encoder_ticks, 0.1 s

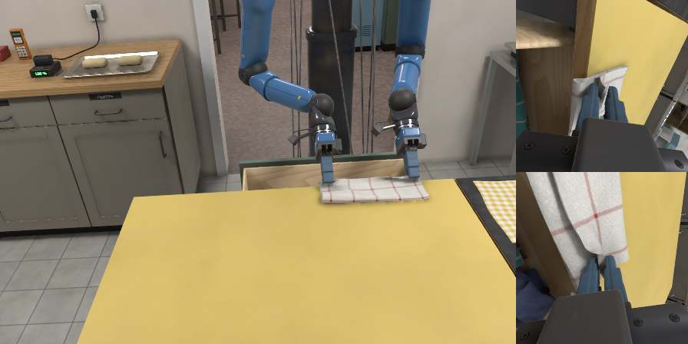R joints -39 -21 113 -36 -55 -40, 427 -75 825, 77 0 -64, 64 1 77, 11. L joints -18 -27 117 -20 -43 116, 425 158 824, 76 0 -64, 64 -1 76, 12. Torso joints 680. Base. Camera 1492 -210 1547, -84 -4 -54, -1 100 -7
1606,1810,3333,1635,1427,1591,11,1841,1735,3383,1818,1557,3373,12,680,0,0,2048

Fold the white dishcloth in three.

1602,1807,3344,1628,1424,1594,28,1842,1729,3394,1818,1563,3375,29,680,0,0,2048
